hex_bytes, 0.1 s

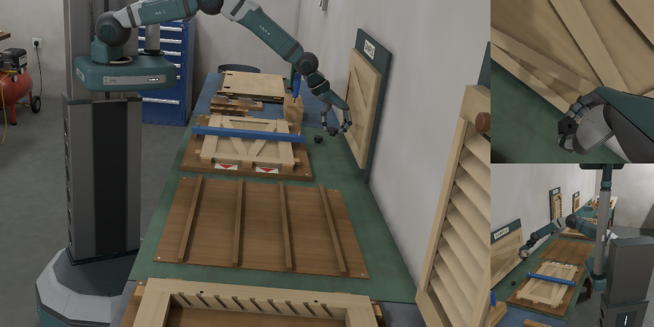R 337 537 1707, 0 100 0, 99 0 -13, 31, tips 16 25 124, 24 70 125, 7 70 125. Base. Camera 643, 3 37 93, 100 -8 0

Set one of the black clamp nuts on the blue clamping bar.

82B7CC800800800800D68800800800800800800800800800800800800
